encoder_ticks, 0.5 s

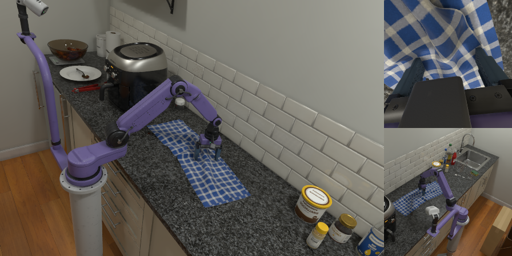R joints -4 19 44 91 0 45 -75, 552 -95 14, 1 0 -100, 87 -48 1, 92. Camera -245 -765 809, 60 60 -53, 77 -62 16
1998,2259,2548,3083,2049,2557,1192,92

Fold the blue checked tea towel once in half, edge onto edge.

2004,2255,2567,3057,2049,2566,1190,94
